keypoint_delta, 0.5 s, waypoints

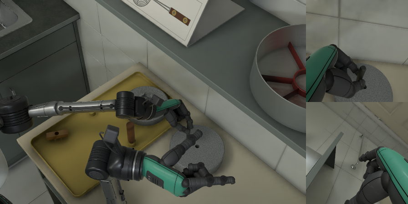R 112 666 405, 89 -3 45, 45 0 -89, 72, tips 15 -12 123, 16 105 124, 6 44 74, -10 40 66, -22 39 60. L 99 968 691, 61 70 -36, -50 -1 -87, 0, tips 16 -35 124, 17 -56 125, 6 -45 63, -10 -42 56, -22 -42 51. Base. Camera 1100, -1 77 63, 100 1 0

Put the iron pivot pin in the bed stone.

R500500499502501497498501505t500500500i500500500m500500500r500500500l500500500 L531516490495501493500502501t502484495i502514494m500500500r499501501l500500500 B500500500
